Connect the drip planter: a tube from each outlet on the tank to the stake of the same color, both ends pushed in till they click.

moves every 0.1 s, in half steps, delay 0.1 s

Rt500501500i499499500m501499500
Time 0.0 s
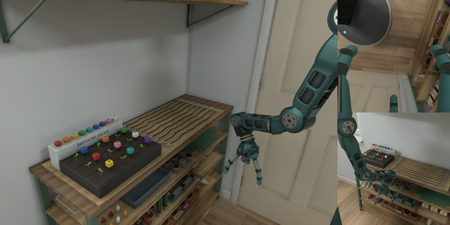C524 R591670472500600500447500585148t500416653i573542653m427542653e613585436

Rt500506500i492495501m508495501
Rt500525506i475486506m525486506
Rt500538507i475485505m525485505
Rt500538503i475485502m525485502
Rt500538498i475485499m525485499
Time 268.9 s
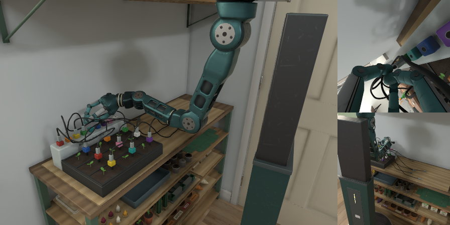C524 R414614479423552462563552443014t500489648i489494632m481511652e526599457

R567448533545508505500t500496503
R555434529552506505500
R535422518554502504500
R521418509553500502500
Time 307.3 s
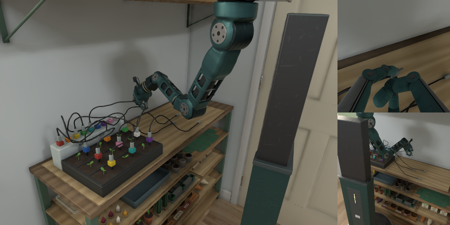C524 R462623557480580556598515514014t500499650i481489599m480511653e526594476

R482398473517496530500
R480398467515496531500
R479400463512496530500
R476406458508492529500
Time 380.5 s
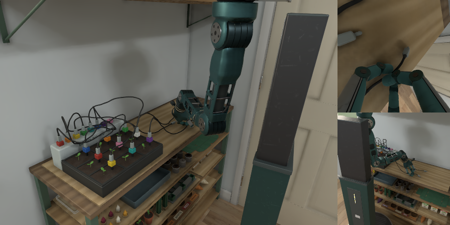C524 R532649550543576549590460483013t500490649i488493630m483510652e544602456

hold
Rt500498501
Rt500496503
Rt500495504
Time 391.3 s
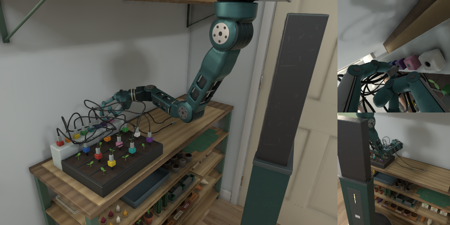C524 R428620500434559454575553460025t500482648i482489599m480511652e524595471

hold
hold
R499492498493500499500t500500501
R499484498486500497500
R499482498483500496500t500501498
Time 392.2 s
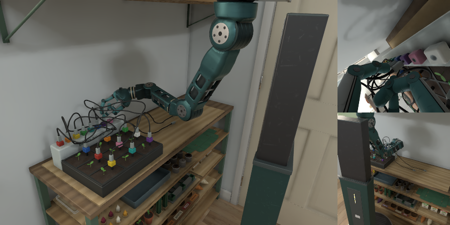C524 R428616500435555448576546454024t500483647i482489599m481511652e523594472

hold
Rt500522496m515492497
Rm521488488
Rt500518495m521488487
R499502498t500522486m520488486
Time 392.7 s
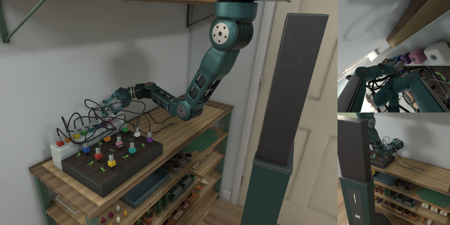C524 R428616500435555447576545454011t500494648i482489599m487507651e522594473

Rt500526482
hold
Rt500524482m521488485
Rm522487485
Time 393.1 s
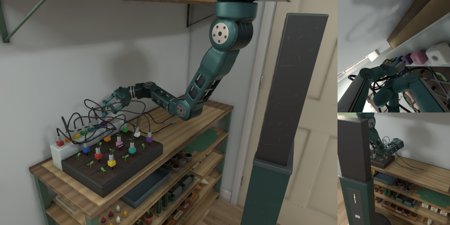C524 R427616500435555448576546454010t500497648i482489599m487508651e522594473

hold
hold
R502510495
R500514496
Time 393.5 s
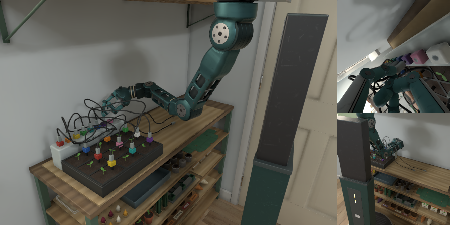C524 R427616500435555448576546454010t500498648i482489599m487508651e522594473

R501518493499498498500
R501522493
R501526493
R501528493
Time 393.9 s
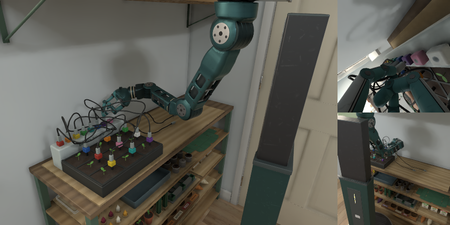C524 R427616500434554448575547454010t500497648i482489599m487508651e522593473

hold
hold
hold
hold
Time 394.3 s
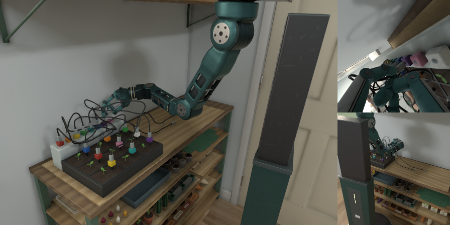C524 R427616501434554448575547454010t500497648i482489599m487508651e522593473

hold
R503526492
R501526493
R501528493
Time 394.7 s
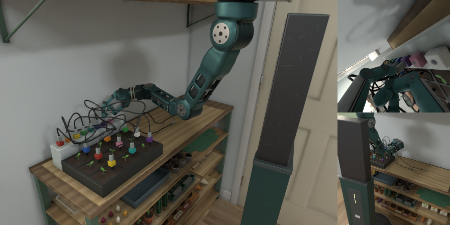C524 R427617501434554448575547454010t500497648i482489599m487508651e522593473

R501528493
R503532492
R503536492
R503538492
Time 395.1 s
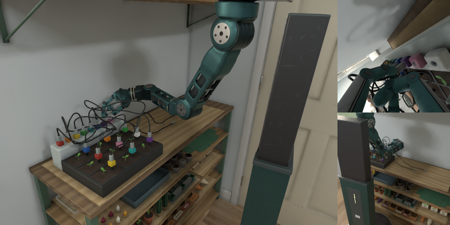C524 R427617501434553447575548454010t500497648i482489599m487508651e522593474

hold
hold
R502530495
R500524496
R500516496
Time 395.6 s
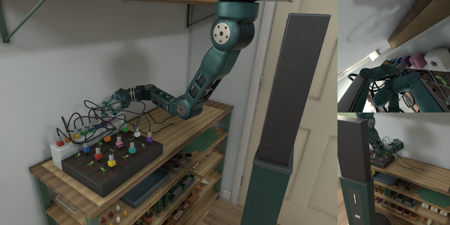C524 R427617500434553447575547454010t500497648i482489599m486508651e522593474

R500508496
R500500496
R500496496
R500494496
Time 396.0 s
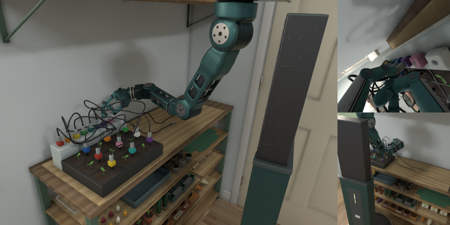C524 R427617500435555447576546454010t500498648i482489599m487508651e522593473

hold
hold
Rt500503498i501501511m504498496
Rt500476506i504502515m490506500
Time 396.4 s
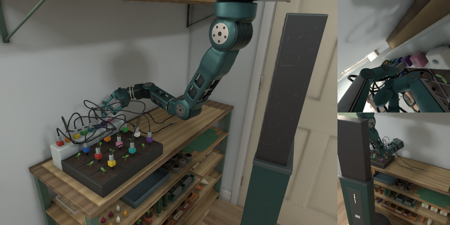C524 R427617500435555447576545454010t500498648i482489600m487508651e522593473

Rt500481503i504503515m488507499
Rt500483501i504502513m488507501
Rt500501498i503502511m499501502
Rt500508497i502501509m504498501
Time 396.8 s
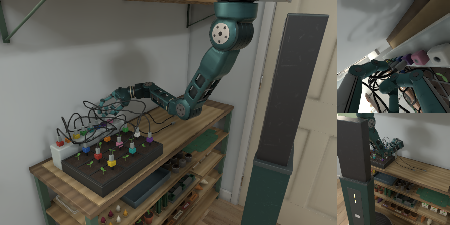C524 R427616500435555447576546454028t500478651i486492618m475514651e522593473

Rt500510498i502501509m506497501
Rt500507498i503501508
Ri502501506m502499500
hold
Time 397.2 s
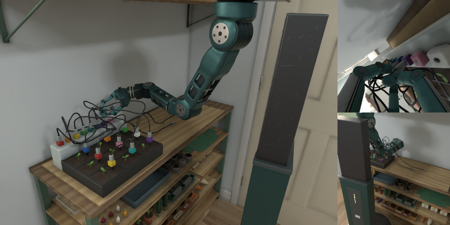C524 R427616500435555447576545454015t500489648i489493630m480511653e522593473

hold
R518486512512504504500
R537472526525510507500t500499501
R554464538535514507500t500498502
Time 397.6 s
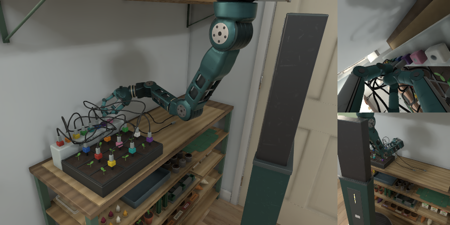C524 R429614502433557452575549455014t500490648i489494632m481511652e523594472

R564460545543516504500t500497503
R560450542552516500500t500497503
R549438534556514501500t500497502
R532428521558510500500
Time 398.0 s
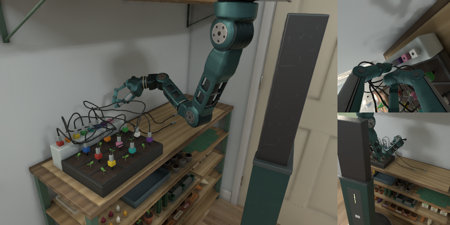C524 R441605512428566482568565467016t500486651i489494632m481511652e531598467

R517424510556506499500
R508432503545504499500
R504448500532504500500
R502470499518502501500
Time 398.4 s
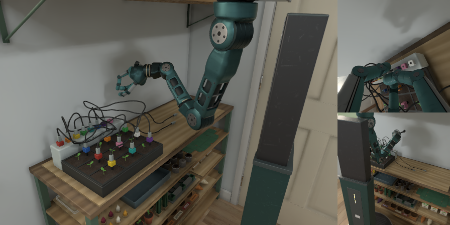C524 R445590515427568510567573489017t500485652i489494632m481511652e533599463

hold
hold
hold
hold
R519492520508508499500
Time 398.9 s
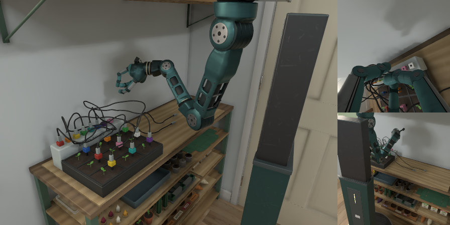C524 R445587515427567514567574493017t500485652i489494632m481511652e533599463

R541482542518516497500
R560480558526524494500
R571482568529528492500
R575490573528530489500
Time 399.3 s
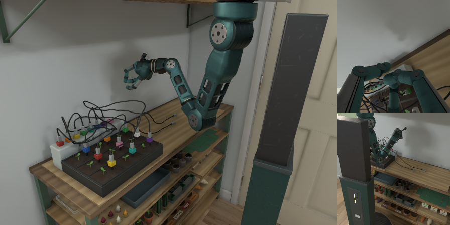C524 R453585523431566529568573494017t500485652i489494632m481511652e535600462

R573502574524530484500
R571516575520530479500
R570526575516530476500
R568538572511528474500
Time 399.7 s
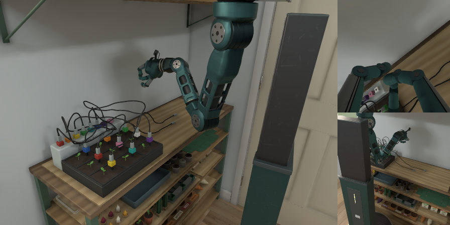C524 R471586542450566557575565491017t500485652i489494632m481511652e538600462

R565546569508524471500
R561556566504522468500
R558566563503520466500
R554572558501518465500
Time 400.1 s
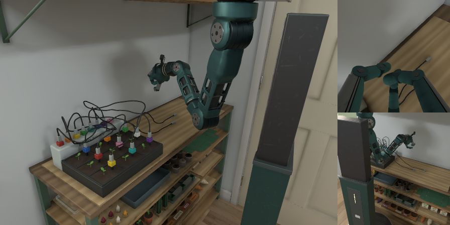C524 R484595555472570566584551481017t500485652i489494632m481511652e538600464

R551576555496514465500
R547580552493512462500
R546586548490510461500
R540588546488506460500
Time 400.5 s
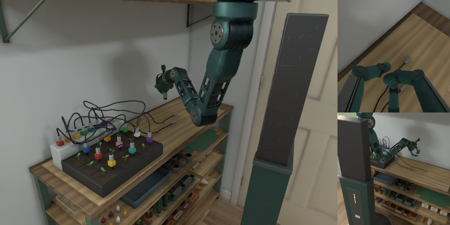C524 R497614569503575566592523470017t500485652i489494632m481511652e537599468

R537590543484502457500
R534592540481500454500
R530592535477498455500
R524578527478496462500
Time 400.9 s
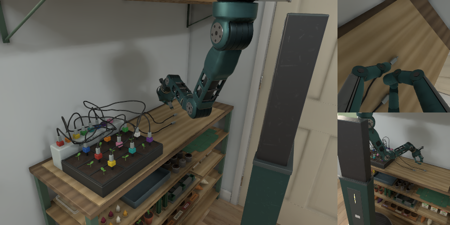C524 R505631577526577558594493467017t500485652i489494632m481511652e533594478

R518560518481494469500
R510532509489496483500
R503510501
hold
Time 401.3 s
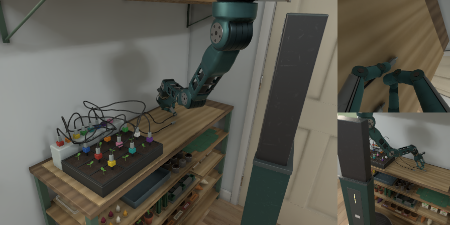C524 R509644581542576549591468472017t500485652i489494632m481511652e528588488

hold
R508504514493502492500
R514508529486502486500
R511514526489502489500
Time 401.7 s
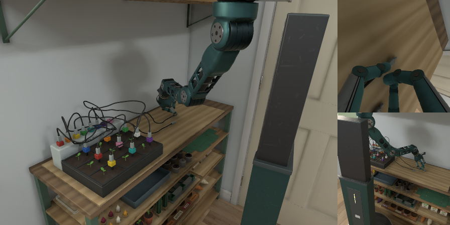C524 R510644583545576546589463473017t500485652i489494632m481511652e527586490

R506522510493500494500
R503524501
R499520498
R498514496
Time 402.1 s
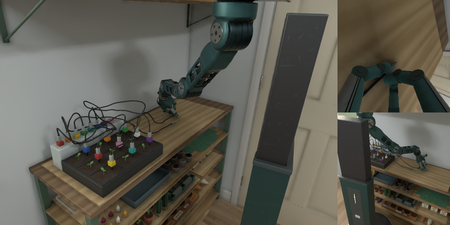C524 R512649585549576542587459475017t500485652i489494632m481511652e525580498

R499506498
Rt500499501
Rt500498502
Ri495497489m509495500
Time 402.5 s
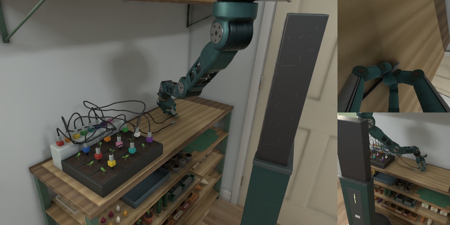C524 R512650585548576543588459475016t500486652i489494632m481511652e524579498

Rt500498501i491495485m521488489
Rt500511497i492496485m521488487
Rt500527488i495497487m521488486
Ri498499490m520488486
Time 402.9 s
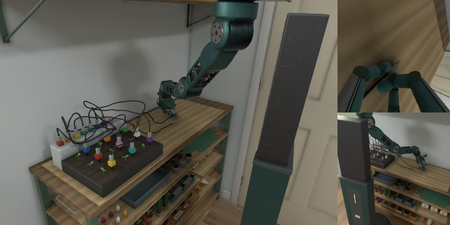C524 R512649585548576543588459474016t500485653i482490618m489507650e524579498

Rt500524488i500500491m521488485
Rt500521488i501500491m524486483
Rt500519488i501501491m525486482
Rt500519489m525486482
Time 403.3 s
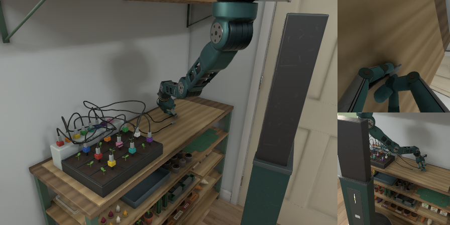C524 R511650585548577543588459475016t500491654i481489604m486508651e524579498

Rm525487482
hold
hold
hold
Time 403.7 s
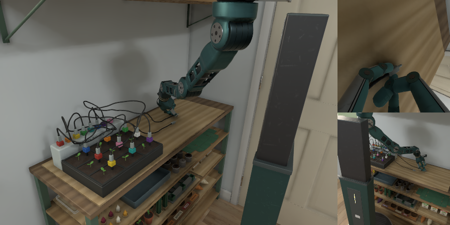C524 R512650585548577543588459475015t500490654i481489600m486508651e524579498

R501472502
R501440502
R501412502
R503398497
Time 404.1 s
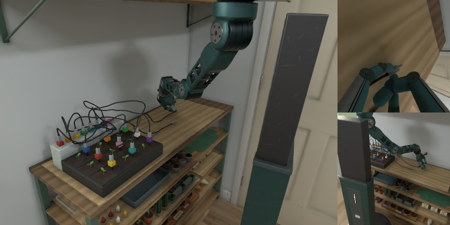C524 R512644585548577543588459475016t500490654i481489600m486508651e525581496

R517400484
R536414472
R561448454502500499500
R578478442503500501500
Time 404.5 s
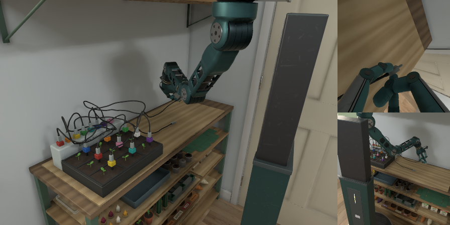C524 R517622581548576543588460475016t500490654i481489599m486508651e528585493

R588496434
R586506435
R571536447502500499500
R551568462
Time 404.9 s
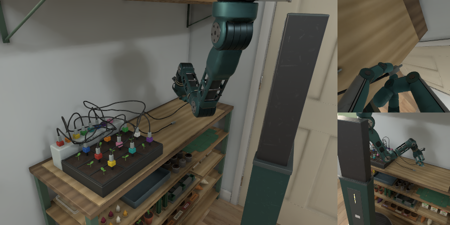C524 R535622568547576545588461475015t500490654i481489599m486508651e538594480

R528588480
R509594494
R500582500
R497562499
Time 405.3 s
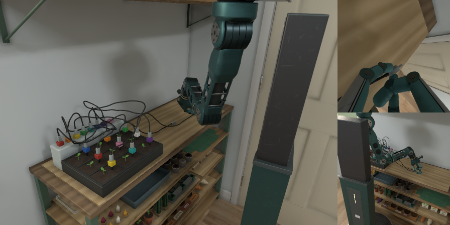C524 R540640564547576545588460474015t500490654i481489599m486508651e542599470

R499542498
R500530500
R500516500
R500506500
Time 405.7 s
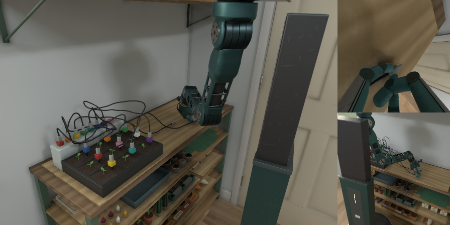C524 R540649564547576545588460474015t500490654i481489599m486508651e543599469

hold
hold
Rt500515492i500500503m520488486
Rt500479503i504502514m491505500
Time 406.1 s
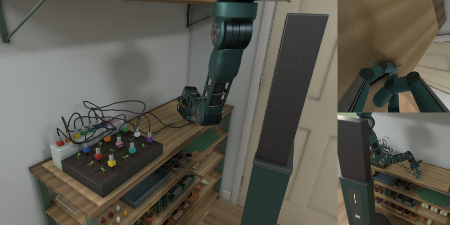C524 R540649564547576545588461475016t500490654i481489600m486508651e543599469

Rt500482501i505503515m487507500
Rt500482500i504503514m486508501
Rt500483499i503502511m494503502
Rt500489498i502501509m503498501
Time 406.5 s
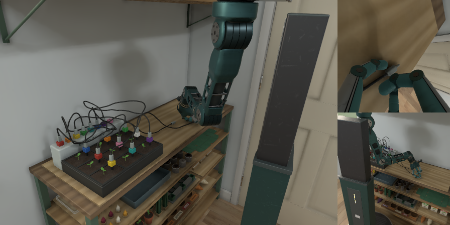C524 R540649564547576545588461474030t500476653i486492616m475515651e543599469

Ri502501509m506496501
Ri502501509m506497500
Ri502501509
hold
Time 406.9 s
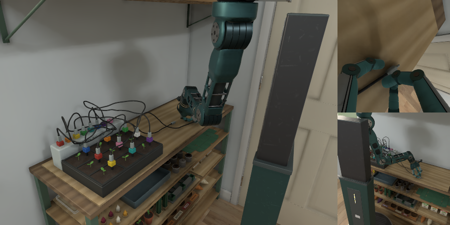C524 R540649564547576545588461474027t500471650i488493628m480511652e543599469

Rt500496502
hold
hold
R497480499
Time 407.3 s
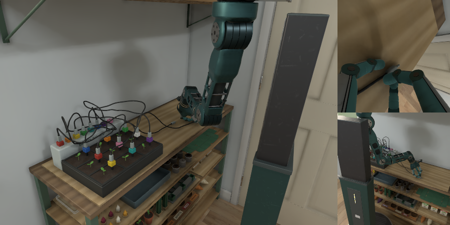C524 R540649564547576545588461474025t500472650i489494632m481511651e543599469

R495456498
R476444495501500502500t500497500
R453450487501502502500m500500501
R433470478502504504500
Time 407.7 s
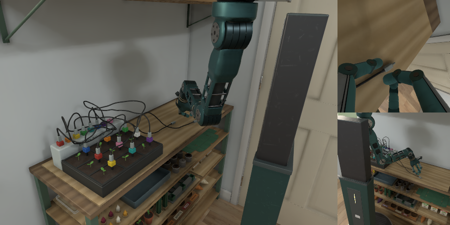C524 R537640563546576545589462474029t500466652i489494632m481511651e542599469

R418492473504504505500
R412504469504504505500
R412506469503504503500
R415508472504504505500
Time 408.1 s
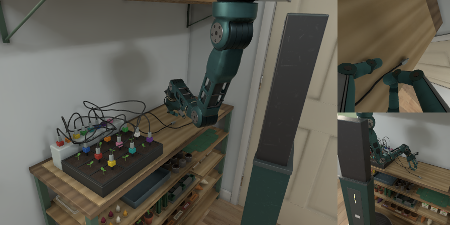C524 R519638557545577546589465471029t500466652i489494632m481511652e538599467

R423512475502502506500
R448524484
R475534493501500502500
R494526496
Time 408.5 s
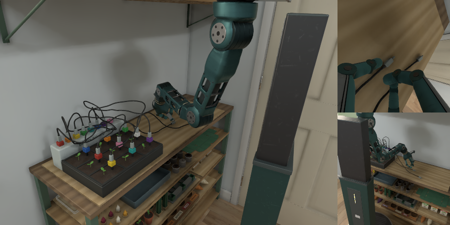C524 R505642553544577546589467469029t500466652i489494632m481511652e533599466

hold
hold
hold
Rt500499498
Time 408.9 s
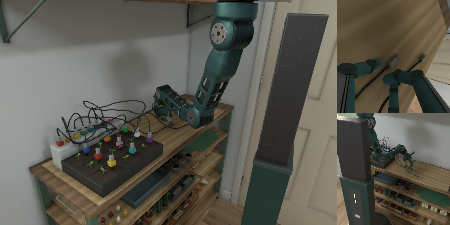C524 R505644552544577546589468469029t500466652i489494632m481511652e533599466

Rt500516500
Rt500517501
Rt500514501
hold
Rt500502500
